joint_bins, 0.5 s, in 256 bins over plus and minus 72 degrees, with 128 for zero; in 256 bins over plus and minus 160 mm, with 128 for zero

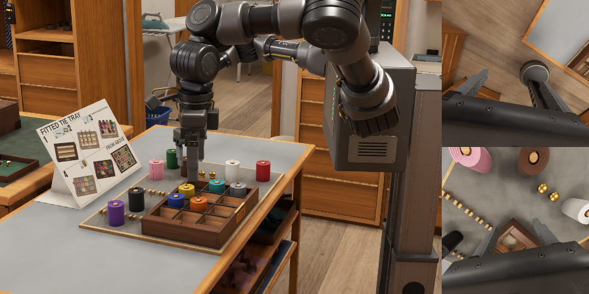R joints 96 41 -124 83 -60 8 3, 560 -396 120, 0 0 -100, -77 -64 0, 72. L joints -22 136 22 103 -71 39 128, 449 473 444, 0 0 -100, 0 -100 0, 110. Torso joints 875. Base. Camera 328 1629 894, 6 -94 -34, -100 -6 0

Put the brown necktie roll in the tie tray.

123 132 126 94 127 143 95 167 128 128 128 128 128 128 128 255 128 128 128 128
